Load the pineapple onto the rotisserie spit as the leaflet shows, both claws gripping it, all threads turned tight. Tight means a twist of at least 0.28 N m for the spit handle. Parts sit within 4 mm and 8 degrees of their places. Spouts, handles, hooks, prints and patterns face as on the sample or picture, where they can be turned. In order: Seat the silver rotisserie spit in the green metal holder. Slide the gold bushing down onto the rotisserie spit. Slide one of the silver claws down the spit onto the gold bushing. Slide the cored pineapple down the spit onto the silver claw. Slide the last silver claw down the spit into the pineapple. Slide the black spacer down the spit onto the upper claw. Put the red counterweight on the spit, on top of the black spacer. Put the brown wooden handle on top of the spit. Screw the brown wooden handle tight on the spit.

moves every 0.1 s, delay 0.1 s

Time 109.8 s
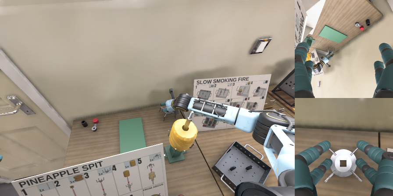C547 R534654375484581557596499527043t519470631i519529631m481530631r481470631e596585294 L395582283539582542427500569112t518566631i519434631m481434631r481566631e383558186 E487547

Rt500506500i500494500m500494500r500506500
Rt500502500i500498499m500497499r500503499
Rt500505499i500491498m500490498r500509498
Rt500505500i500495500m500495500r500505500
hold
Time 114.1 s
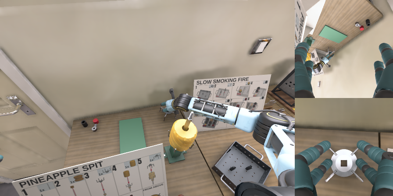C547 R534655375484581557596500527043t519471631i519529631m481530631r481471631e596585294 L395583283539582542427500569112t518566631i519434631m481434631r481566631e383558186 E487547

Rt500506500i500494500m500494500r500506500
Rt500512500i500488500m500488500r500512500
Rt500511500i500488500m500488500r500512500
Rt500504499i500494499m500494499r500505499
Rt500506497i500489496m500489496r500511496
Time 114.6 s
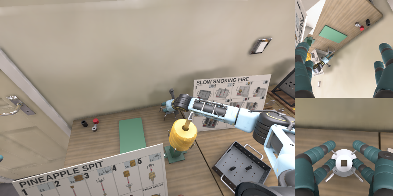C547 R534655375484581557596500527027t519479631i519522631m481523631r481478631e596585294 L395583283539582542427500569112t518566631i519434631m481434631r481566631e383558186 E487547

Rt500509496i500484493m500482493r500518493
Rt500510497i500485494m500481493r500519493
Rt500506498i500491496m500481493
Rt500502499i500497499
